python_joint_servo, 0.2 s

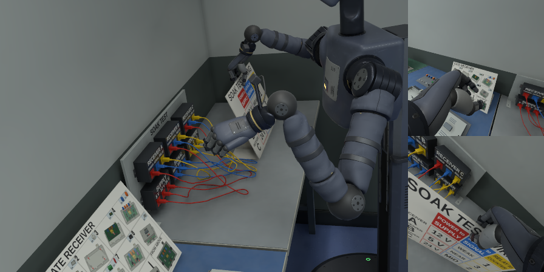R joints -37 61 59 121 66 -90 23, 345 -524 258, -15 6 -99, 93 -35 -16, 0, tips 15 37 124, 21 52 125, 4 52 125, -13 52 121, -27 53 109. L joints 30 31 10 128 43 -94 53, 534 276 386, 41 -53 -75, -89 -40 -21, 10, tips 15 -29 125, 15 -65 125, 6 -43 74, -10 -40 66, -21 -39 59. Torso joints 758. Base. Camera 580 1398 953, -2 -90 -43, -98 9 -15
right.servo_j([-0.653, 1.063, 1.021, 2.105, 1.151, -1.574, 0.409])
right.gripper.move(0.000)
right.move_thumb(0.015, 0.037, 0.124)
right.move_index(0.021, 0.052, 0.125)
right.move_middle(0.004, 0.052, 0.125)
right.move_ring(-0.013, 0.052, 0.121)
right.move_little(-0.027, 0.053, 0.109)
left.servo_j([0.518, 0.549, 0.180, 2.236, 0.742, -1.638, 0.921])
left.gripper.move(0.010)
left.move_thumb(0.015, -0.029, 0.125)
left.move_index(0.015, -0.065, 0.125)
left.move_middle(0.006, -0.043, 0.074)
left.move_ring(-0.010, -0.040, 0.066)
left.move_little(-0.021, -0.039, 0.059)
torso.move(0.758)
base.move(0.000, 0.000, 0.000)

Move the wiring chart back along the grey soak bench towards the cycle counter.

right.servo_j([-0.655, 1.059, 1.021, 2.110, 1.147, -1.574, 0.411])
right.gripper.move(0.006)
right.move_thumb(0.015, 0.033, 0.124)
right.move_index(0.022, 0.056, 0.125)
right.move_middle(0.004, 0.055, 0.125)
right.move_ring(-0.012, 0.057, 0.121)
right.move_little(-0.027, 0.055, 0.109)
left.move_middle(0.006, -0.044, 0.074)
left.move_little(-0.021, -0.040, 0.059)
